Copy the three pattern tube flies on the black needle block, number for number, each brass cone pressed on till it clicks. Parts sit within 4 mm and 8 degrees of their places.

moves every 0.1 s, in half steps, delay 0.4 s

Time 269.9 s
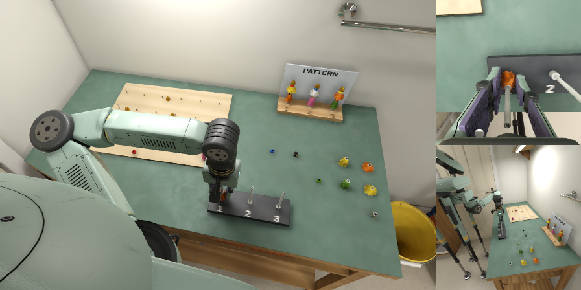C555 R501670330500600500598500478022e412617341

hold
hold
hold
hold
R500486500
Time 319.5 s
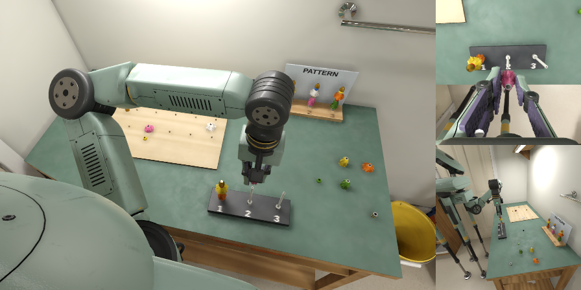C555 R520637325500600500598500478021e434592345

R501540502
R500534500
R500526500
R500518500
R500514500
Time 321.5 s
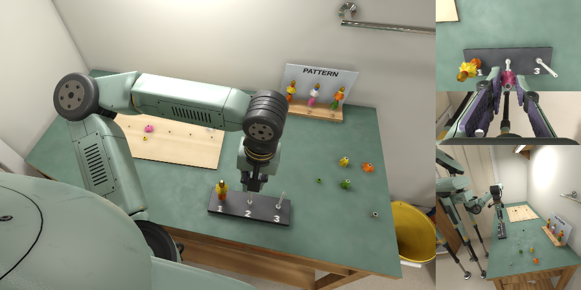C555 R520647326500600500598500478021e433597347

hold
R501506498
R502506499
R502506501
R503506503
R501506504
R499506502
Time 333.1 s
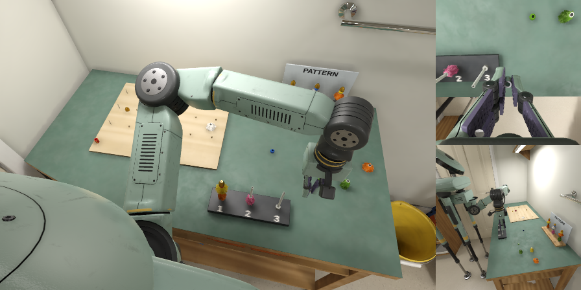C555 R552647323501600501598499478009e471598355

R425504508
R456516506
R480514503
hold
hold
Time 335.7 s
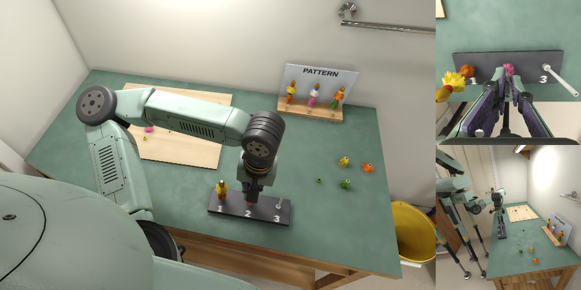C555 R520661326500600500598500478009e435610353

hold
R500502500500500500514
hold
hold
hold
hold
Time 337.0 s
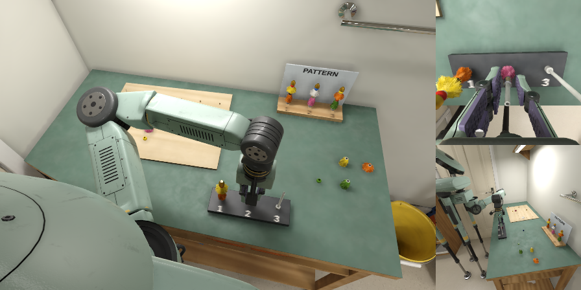C555 R520664326500600500598500478023e435612353

R500448500
R499448504500500500520
R492450523
R480454547e473488484
R470480574e451484472
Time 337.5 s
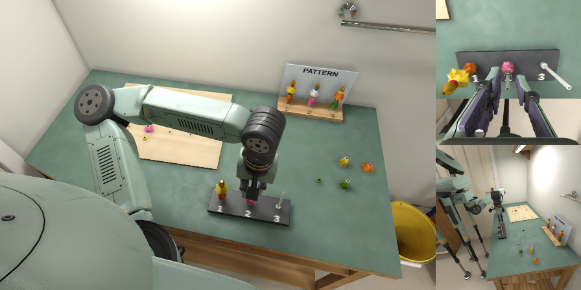C555 R520655326500600500598500478023e435608352

R463508593e445500473
R460528598e450506474
R459536602e456504475
R459538600e464516483
R459538600e473526491
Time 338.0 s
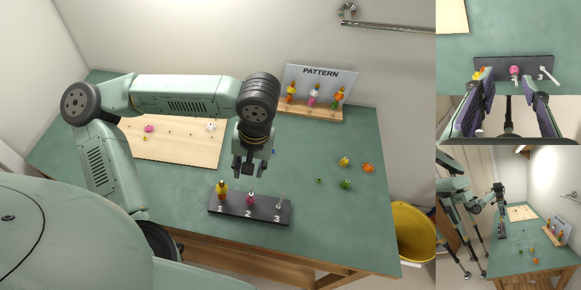C555 R518643333501600500598500478042e430604348

R461540600e481532497
R461540600
R460540598
R460540598
R461544595
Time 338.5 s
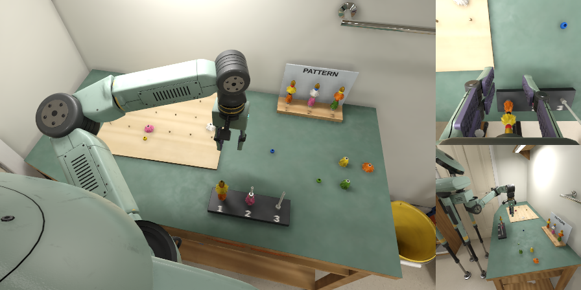C555 R506652362501600500598499478043e419608343

R467546585
R476542564
R488534539
R496520518502500501500
hold
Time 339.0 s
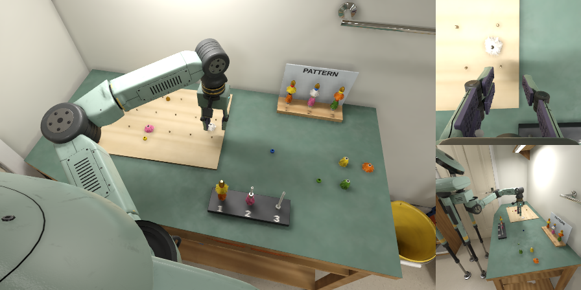C555 R495663388501600499598499478043e417616344

R500500500
hold
R500502500
R500518500
R500534500
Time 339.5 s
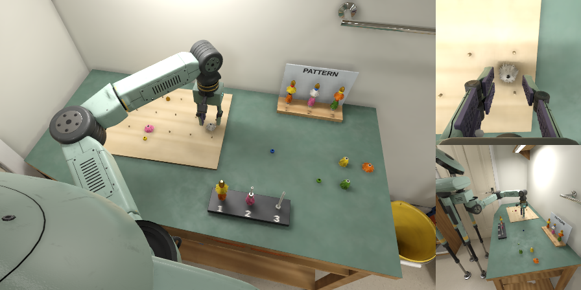C555 R491670398500600500598500478043e418620346

R500532500
R500522500
R500510500
R500506500
hold
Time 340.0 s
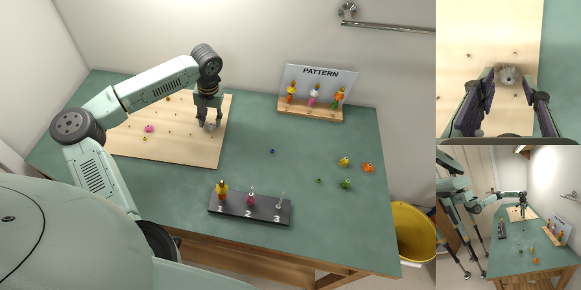C555 R491674398500600501598500478043e418622346

hold
R500500500500500500460
R500500500500500500460
R500500500500500500460
R500500500500500500461
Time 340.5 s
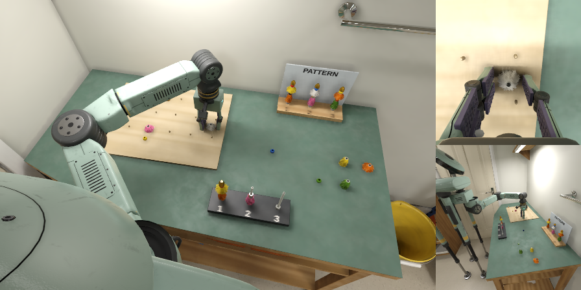C555 R491677398500600500598500478043e417623346

hold
hold
hold
hold
hold
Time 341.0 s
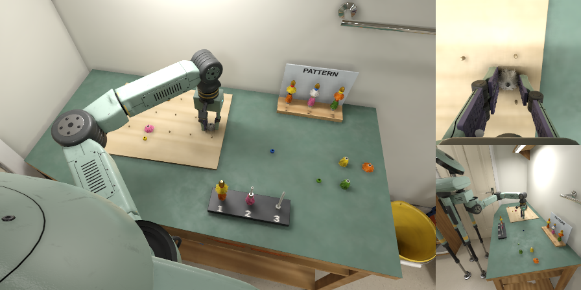C555 R491677398500600500598500478030e417623346

hold
R500488500
R503474497
R509458479
R516448458
R523444440
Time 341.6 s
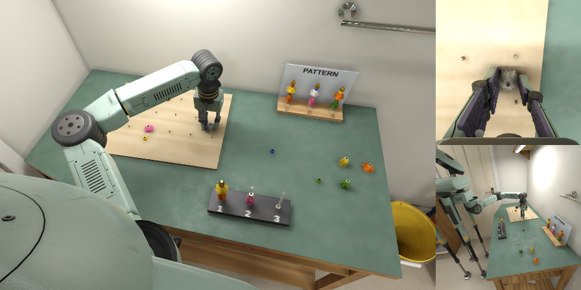C555 R491677398500600500598500478030e417623346

R530446428
R533450421
R535452414
R533456414
R533456414
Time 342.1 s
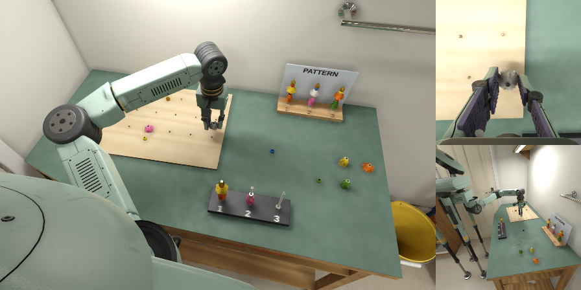C555 R495664388500600501598500478030e417617344

R535458416
R537458413
R537458413
R535460414
R537460413
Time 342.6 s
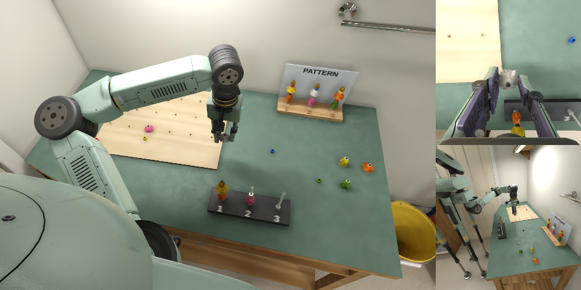C555 R504652365500600501598500478030e418609343

R537462413
R535466416
R533470421
R525484439
R516496460
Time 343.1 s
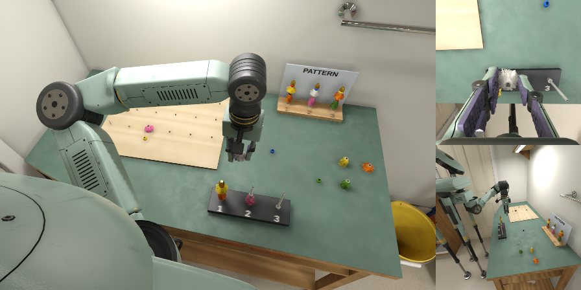C555 R514641342500600501598501478030e425599344

R507502481
R502502493
hold
hold
R500522500
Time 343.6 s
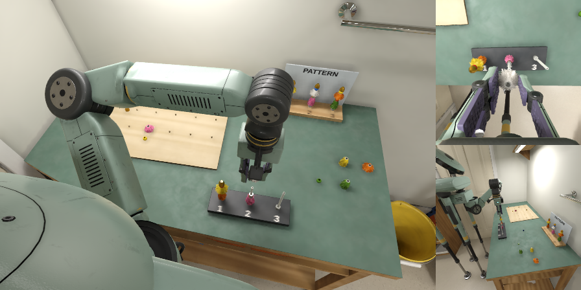C555 R520636326500600501598501478030e433591344

R500544500e500528515
R500550500e507546525
R500542500e503538520
R500532500
R500522500
R500516500
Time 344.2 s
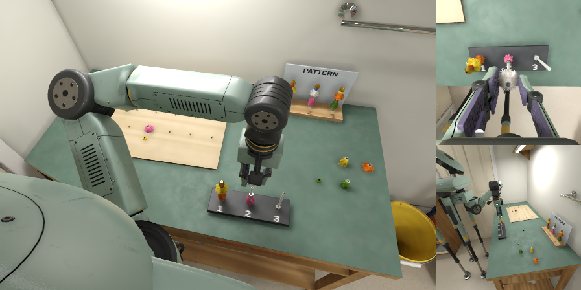C555 R520641325500600500598500478030e433593346

R500512500
R500506500
hold
hold
R500524500
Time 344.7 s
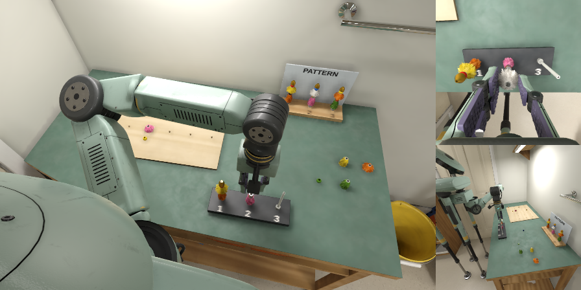C555 R520649326500600500598500478030e434599349

R500544500
R500542500
R499528498
R500514500
R500508500
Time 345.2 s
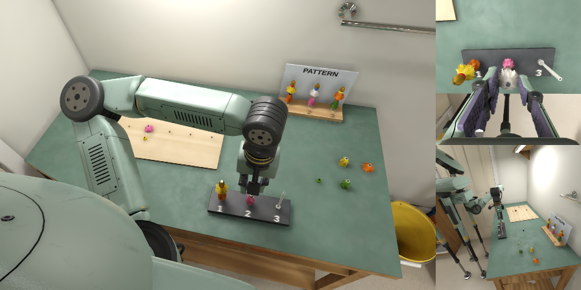C555 R520652326500600500598500478030e434601349

hold
R500502500
hold
hold
R500500500500500500515
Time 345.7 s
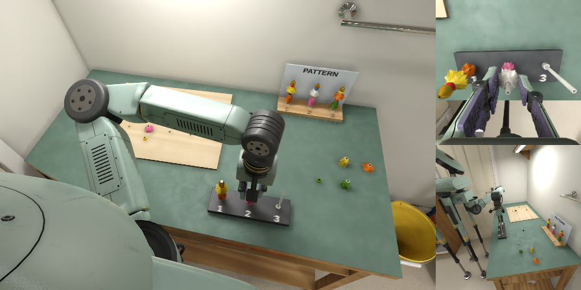C555 R520659325500600500598500478030e434604350

R500500500500500500514
hold
hold
hold
hold
hold
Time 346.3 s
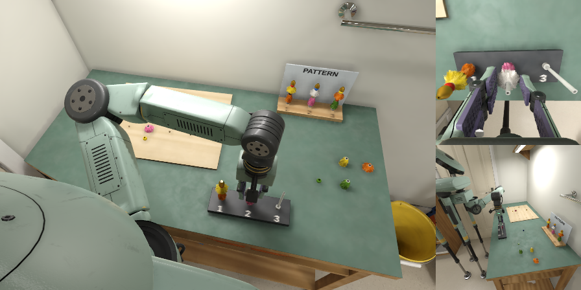C555 R520659325500600500598500478039e434604350

hold
R500488500
R500472500
R500454500
R501442504500500500482
R509446518
R519464538
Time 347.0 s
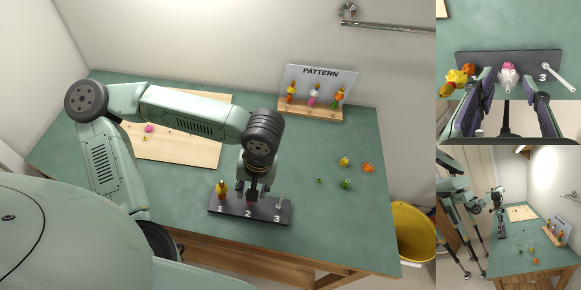C555 R520658325500600500598500478044e434603350

R531496562
R537522575
R538540581
R538546581
R537550577
